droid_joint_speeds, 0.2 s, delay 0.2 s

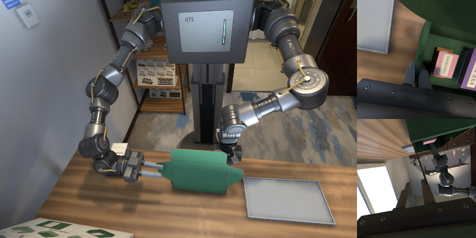R joints 61 27 -75 45 -51 60 20, 618 -138 169, -2 99 -17, -100 -2 -1, 23. L joints 78 14 -113 95 -63 -28 -10, 515 114 47, 26 1 -97, 2 -100 0, 9. Torso joints 847. Base. Camera 948 57 817, -67 -18 -72, -16 98 -10

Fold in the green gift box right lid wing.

[-0.07, -0.13, 0.14, 0.11, 0.04, -0.24, 0.10, 0.45, 0.00, -0.01, 0.00, 0.00, 0.00, 0.00, 0.01, 1.00, 0.000, 0.000, 0.000, 0.00]
